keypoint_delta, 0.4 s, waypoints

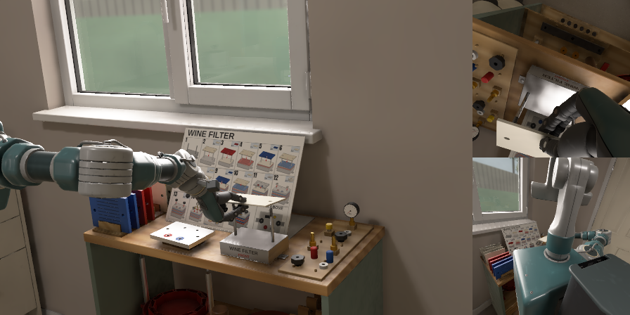R -26 546 1479, 75 17 64, -16 98 -7, 0, tips 15 39 125, 24 52 126, 6 54 125, -10 43 56, -22 41 51. Base. Camera 701, -2 27 96, 100 7 0

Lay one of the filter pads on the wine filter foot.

R499517501503496498502496500t503516495i497491497m500494497r500500500l500500500 B500500500
